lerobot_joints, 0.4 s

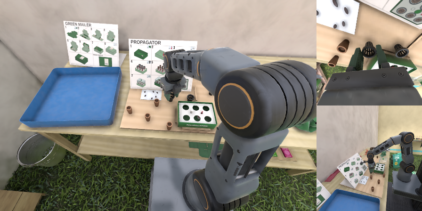R joints -20 10 112 0 59 -10, 432 133 69, 0 0 -100, 49 -87 0, 35. Torso joints 218. Base. Camera 13 171 553, 59 3 -81, 6 -100 0
{"j1.pos": -19.7, "j2.pos": 9.7, "j3.pos": 111.6, "j4.pos": 0.0, "j5.pos": 58.7, "j6.pos": -9.7, "grip.pos": 38, "t1.pos": 218.0, "forward.pos": 0.0, "left.pos": 0.0, "turn_left.pos": 0.0}

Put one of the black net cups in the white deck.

{"j1.pos": -18.3, "j2.pos": -0.2, "j3.pos": 114.4, "j4.pos": 0.0, "j5.pos": 65.9, "j6.pos": -1.8, "grip.pos": 36, "t1.pos": 218.0, "forward.pos": 0.0, "left.pos": 0.0, "turn_left.pos": 0.0}
